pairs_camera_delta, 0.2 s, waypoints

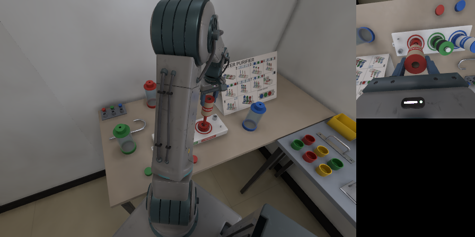R 140 -79 767, 0 66 75, -93 28 -25, 50. Base. Head -52 49. Camera 1609, 0 -66 -75

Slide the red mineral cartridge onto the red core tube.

position x=+0 y=+21 z=+24 rotation rx=+0.1 ry=+0.0 rz=+0.0 grip=-5 | base forward=+0 left=+0 turn_left=+0.0 | head pan=+0.1 tilt=+0.0
